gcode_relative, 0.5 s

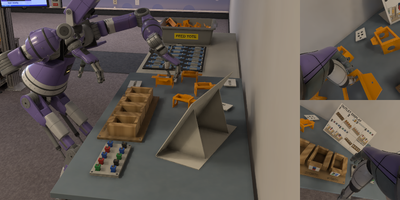R 431 -360 248, 0 0 -100, 100 0 0, 96, tips 15 -12 123, 21 106 124, 4 106 125, -13 107 122. L 600 177 97, 0 0 -100, -98 -20 0, 6, tips 15 -34 124, 23 -55 125, 7 -55 125, -10 -41 57. Base. Camera 1374 -1747 843, -39 83 -39, 90 43 0

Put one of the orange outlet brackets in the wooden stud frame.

T2 G91 G1 X-0.1 Y0.1 Z16.5 A0.0 B0.0 C0.0 S0.0
